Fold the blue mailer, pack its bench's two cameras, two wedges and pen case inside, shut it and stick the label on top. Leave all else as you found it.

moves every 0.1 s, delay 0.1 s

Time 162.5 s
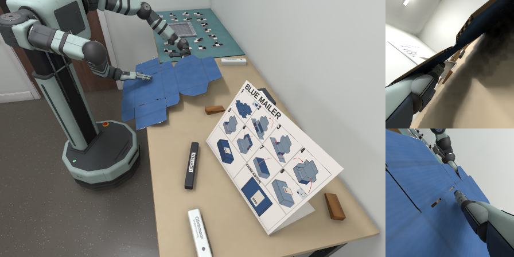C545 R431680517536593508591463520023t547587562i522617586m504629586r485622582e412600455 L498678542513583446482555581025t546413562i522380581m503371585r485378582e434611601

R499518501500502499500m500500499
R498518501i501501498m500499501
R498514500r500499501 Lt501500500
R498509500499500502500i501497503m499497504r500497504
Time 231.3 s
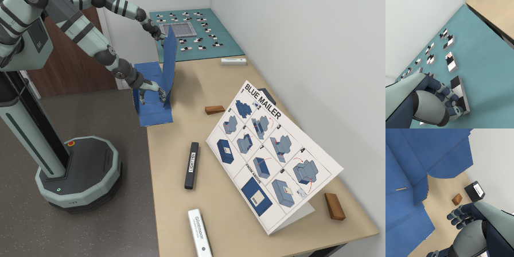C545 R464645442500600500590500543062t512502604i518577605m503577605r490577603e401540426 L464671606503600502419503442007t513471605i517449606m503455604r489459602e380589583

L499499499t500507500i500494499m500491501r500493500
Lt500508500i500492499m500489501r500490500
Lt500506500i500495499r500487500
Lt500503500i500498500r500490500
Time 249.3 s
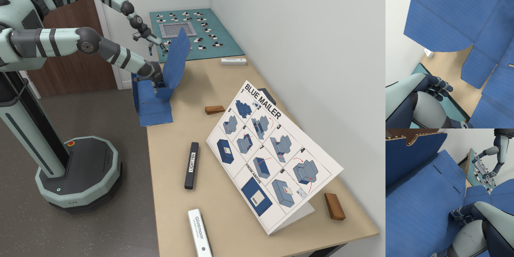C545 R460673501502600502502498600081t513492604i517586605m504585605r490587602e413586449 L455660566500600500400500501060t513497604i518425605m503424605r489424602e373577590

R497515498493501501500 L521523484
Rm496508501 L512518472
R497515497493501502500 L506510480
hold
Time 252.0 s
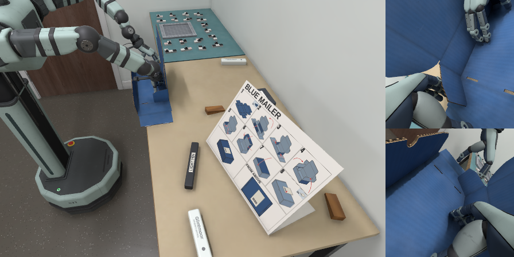C545 R460673500503600500501500600081t513492604i517586605m503586605r490587602e413585450 L445665547501600502401501517060t513497604i517424605m503424605r489424602e375579589

L496504496503517500500
L497503494503517499500
L499500491503516499500
Rm494512499 L500499492503511499500
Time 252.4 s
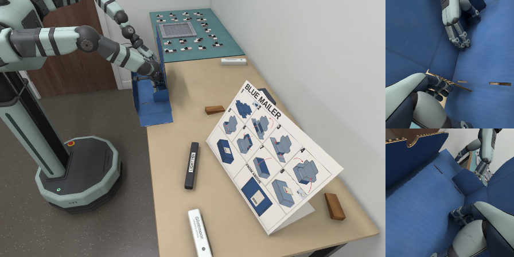C545 R460673500503600500501500600081t513492604i517586605m503586605r490587602e413585450 L443666545503600506409501541060t513497604i518425605m503424605r489424602e374579590

hold
L501501499500501500500
R498514499
hold
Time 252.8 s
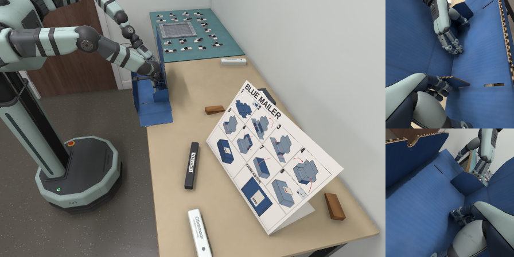C545 R460673500503600500501500600081t513492604i517586605m503587605r490587602e413585450 L442666543505600508413500550060t513497604i518425605m503424605r489424602e374578589

hold
L503501497501504499500
L505500491503511498500
L508500487505516497500
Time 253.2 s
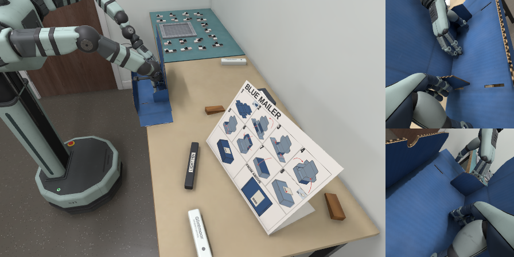C545 R460673500503600500502500600081t513492604i517586605m503587605r490587602e413585450 L443666542507599509416501554060t513497604i518425605m503424605r489424602e375578589

L511501486505517497500
L513502487504516497500e511505489
Rm495511499 L514503490504516496500
L516504492503516496500
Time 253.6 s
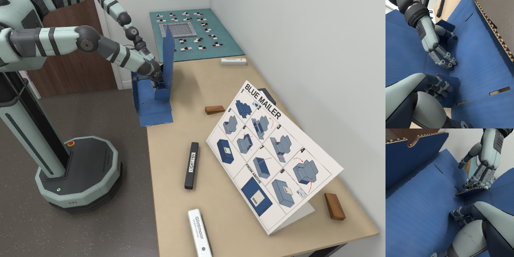C545 R460673500503600500501500600081t513492604i517586605m503587605r490587602e413585450 L448666536515598513432500573059t513497604i518425605m503425605r489424602e379578584

L519506492502515498500
L516505494501510499500
Rm495511500 L508503498
L502501500500501500500r500498500
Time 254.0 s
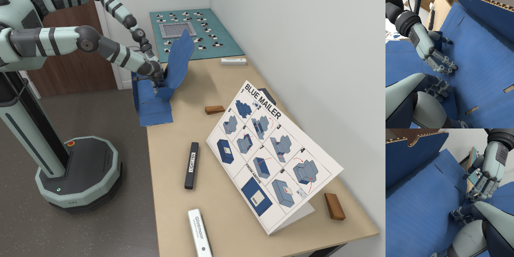C545 R460673500503600500502500600081t513492604i517586605m503587605r490587602e413585450 L455667533520597513446500584060t513497604i518425605m503424605r489425602e384580578

hold
hold
hold
L496500504499495501500r500498500
L487497508499488502500
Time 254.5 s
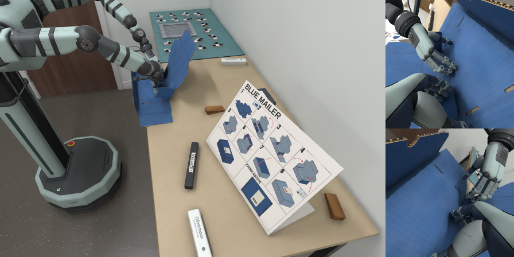C545 R460673500503600500502500600081t513492604i517586605m503587605r490587602e413585450 L455667533521597513447500584060t513497604i518425605m503424605r489425602e384580578

L483496511498484503500
Rm494510500 L485497513496484503500
L489499514496484504500
L491500514496484504500r500501500
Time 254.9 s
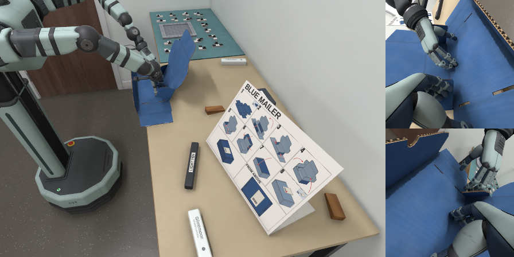C545 R460673500503600500502500600081t513492604i517586605m503587605r490587602e413585450 L447666538513598513428501569060t513497604i518425605m503424605r489423602e378578585

L493500513495484504500
L495501514495484503500
L498502514495483503500
Rm495510500 L500501514495483503500e494504506
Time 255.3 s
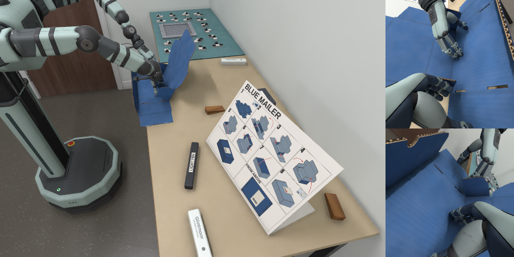C545 R460673500503600500501500600081t513492604i517586605m503587605r490587602e413585450 L444665542506599509415501552060t513497604i518425605m503424605r490424602e375578588

L502493513495484503500e493499506
L504481511496485502500e493492505
L507473511494487501500
Rm495511500 L510476513491490501500
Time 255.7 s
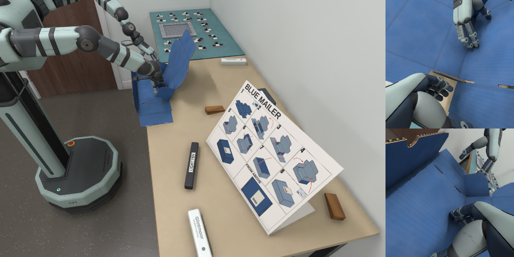C545 R460673500503600500501500600081t513492604i517586605m503587605r490587602e413585450 L444661548501600502404501529060t513497604i518425605m503424605r490424602e372577591

L513482515488491501500
L514488516486493501500
L515491518484494501500
L516492518484493500500
